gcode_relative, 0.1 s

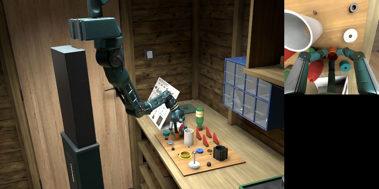R 515 49 860, 0 0 -100, -56 83 0, 29, tips 0 -21 152, 21 12 152, -20 11 152. Base. Camera -433 -1101 1627, 50 81 -32, 84 -54 -5

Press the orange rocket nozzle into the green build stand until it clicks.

G91 G1 X-1.7 Y-4.6 Z20.4 A0.0 B0.0 C-0.4 S14.1
